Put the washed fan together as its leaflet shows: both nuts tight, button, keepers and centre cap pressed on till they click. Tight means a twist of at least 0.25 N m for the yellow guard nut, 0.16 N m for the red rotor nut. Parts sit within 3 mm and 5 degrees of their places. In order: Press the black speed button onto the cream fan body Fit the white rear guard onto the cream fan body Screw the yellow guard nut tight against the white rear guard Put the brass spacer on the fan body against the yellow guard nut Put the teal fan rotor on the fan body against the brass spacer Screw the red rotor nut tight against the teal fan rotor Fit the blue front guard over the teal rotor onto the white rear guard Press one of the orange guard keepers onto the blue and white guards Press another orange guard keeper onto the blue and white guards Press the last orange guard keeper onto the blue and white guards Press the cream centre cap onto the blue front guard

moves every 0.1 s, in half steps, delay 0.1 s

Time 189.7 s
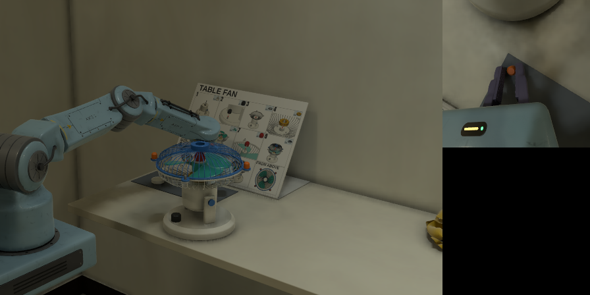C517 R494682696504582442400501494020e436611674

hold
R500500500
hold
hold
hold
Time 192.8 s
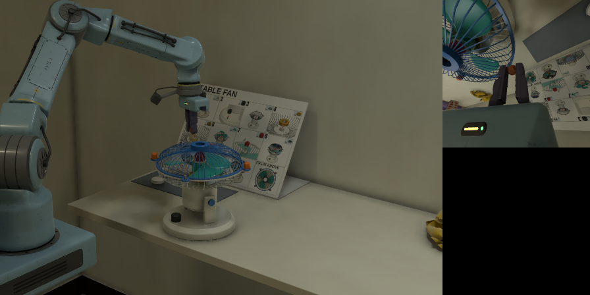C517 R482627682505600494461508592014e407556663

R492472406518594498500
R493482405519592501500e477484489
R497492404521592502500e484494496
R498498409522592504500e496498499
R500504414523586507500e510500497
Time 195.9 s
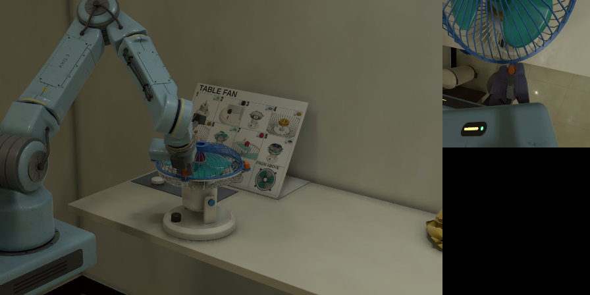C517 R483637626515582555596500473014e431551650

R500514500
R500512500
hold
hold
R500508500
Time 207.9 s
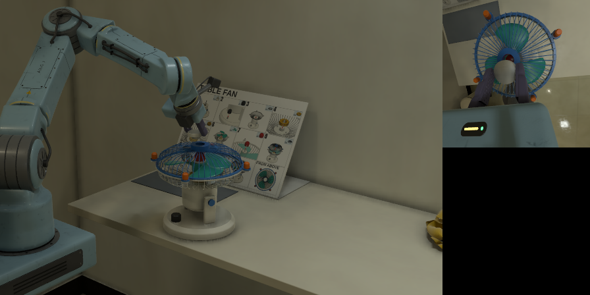C517 R492620651533581548582500443037e406560666

R511518515500500500500
R504518506
R501518503
R500516500
R500518500
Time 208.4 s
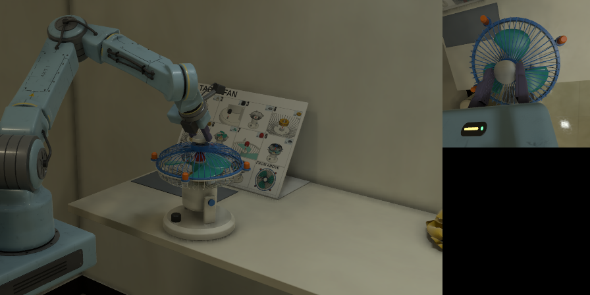C517 R494624654533581548582500443037e408565669

R500518500
R500514500
hold
hold
R500506500
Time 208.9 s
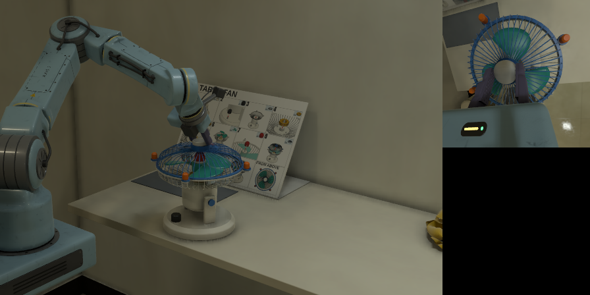C517 R494626654533580550582502443037e409566669

R500502500
R500498500
R500496500
hold
hold
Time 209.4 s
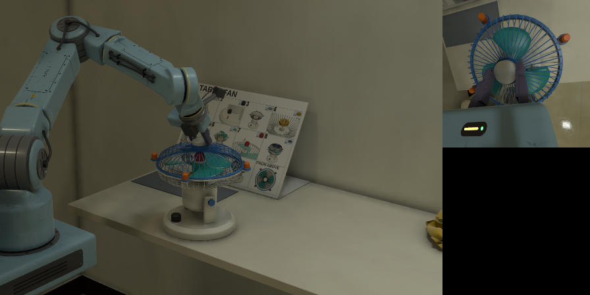C517 R494626654533581549582501443037e409566669

R503498499497500497514
R505500498497500497512
hold
R501502498
R498502499500500500500
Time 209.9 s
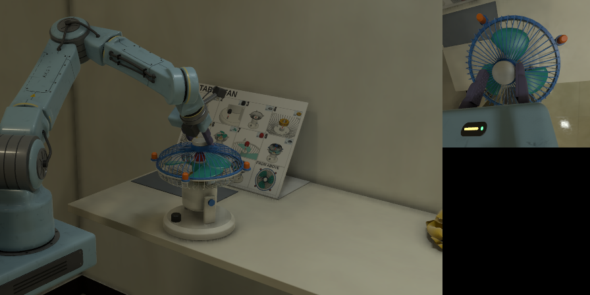C517 R495626653533581548582500443050e409566669

hold
R500500500
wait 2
R499490497
R494478493500500500510e493488495
R484460485e482474486
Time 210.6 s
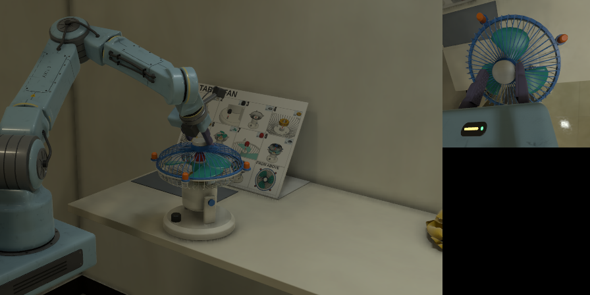C517 R495626653533581548582500443050e409566669

R475444481e470458477
R466434478499500502500
R462434476
R466442478497500501500
R472454483
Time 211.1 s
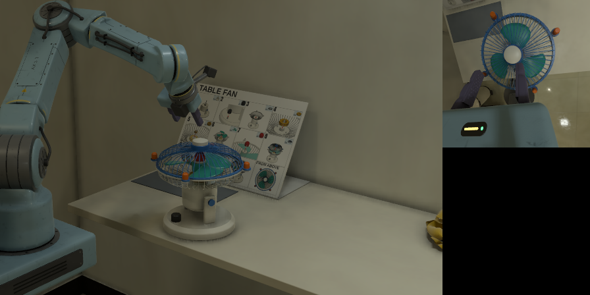C517 R487611648533581548582500443060e400555662

R482470491
R490482494
hold
R500498500
hold
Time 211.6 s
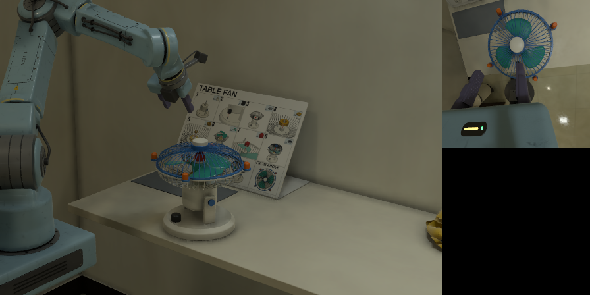C517 R483603645533582547582500443060e395550658

hold
hold
hold
hold
hold
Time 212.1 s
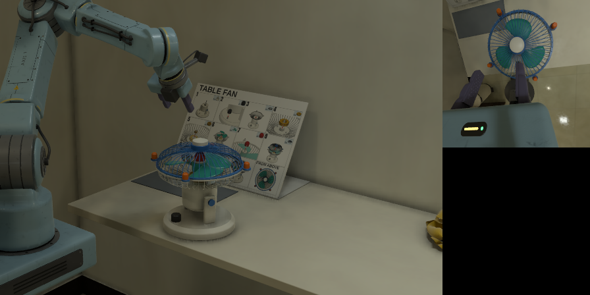C517 R483603645533582547582500443060e395550658

hold
hold
hold
hold
hold
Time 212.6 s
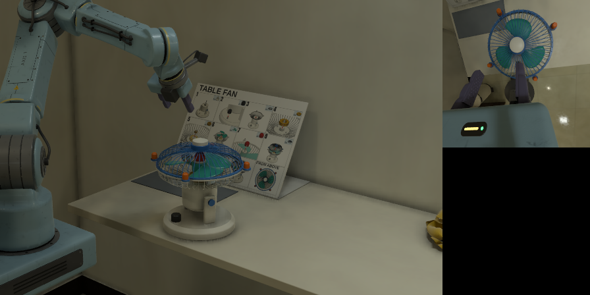C517 R483603645533582547582500443060e395550658

done
